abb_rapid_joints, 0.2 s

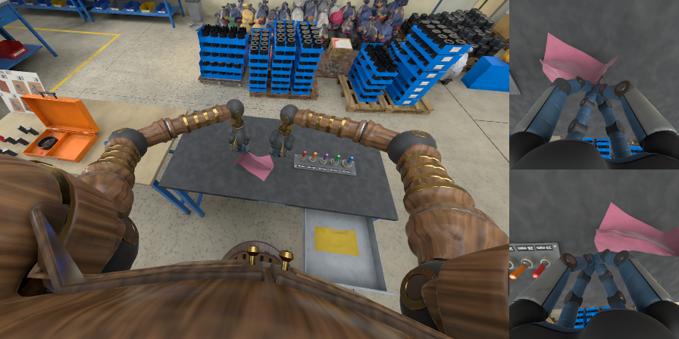R joints 28 71 -102 89 72 -76 20, 681 -36 961, 0 6 -100, 71 70 4, 1, tips 0 -10 179, 13 -1 178, 3 11 179, -11 2 180. L joints 44 64 -96 94 65 -84 8, 682 169 960, 0 -5 -100, -71 71 -4, 0, tips 0 12 177, 20 2 179, 2 -3 181, -10 2 181. Torso joints 515. Base. Camera 106 11 1743, 50 7 -86, 15 -99 0
T_ROB_R: MoveAbsJ [27.9,71.1,-101.7,89.4,71.8,-75.6,20.3], vmax, fine, tool0;
T_ROB_R: g_MoveTo 1.1;
T_ROB_R: Set_thumb [0.0,-10.0,179.4];
T_ROB_R: Set_index [13.5,-0.9,178.0];
T_ROB_R: Set_middle [2.5,10.7,179.2];
T_ROB_R: Set_ring [-10.7,1.8,180.3];
T_ROB_L: MoveAbsJ [43.7,63.6,-96.1,94.1,64.7,-83.9,7.6], vmax, fine, tool0;
T_ROB_L: g_MoveTo 0.0;
T_ROB_L: Set_thumb [0.0,12.0,177.4];
T_ROB_L: Set_index [20.0,1.7,178.8];
T_ROB_L: Set_middle [1.9,-3.2,180.7];
T_ROB_L: Set_ring [-10.3,2.5,181.4];
Set_torso [515.4];
Set_base [0.0,0.0,0.0];

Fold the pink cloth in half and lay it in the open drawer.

T_ROB_R: MoveAbsJ [27.9,71.0,-101.8,89.4,71.7,-75.5,20.3], vmax, fine, tool0;
T_ROB_R: g_MoveTo 0.0;
T_ROB_R: Set_thumb [0.0,-5.5,176.9];
T_ROB_R: Set_index [11.5,1.1,176.0];
T_ROB_R: Set_middle [2.5,5.7,176.2];
T_ROB_R: Set_ring [-4.7,-0.2,176.3];
T_ROB_L: MoveAbsJ [43.7,63.4,-96.2,93.9,64.5,-83.7,7.4], vmax, fine, tool0;
T_ROB_L: Set_thumb [0.0,0.1,170.2];
T_ROB_L: Set_index [-1.2,-0.4,166.4];
T_ROB_L: Set_middle [0.0,20.1,166.3];
T_ROB_L: Set_ring [16.3,-0.3,164.0];
Set_base [-0.1,-0.1,0.0];
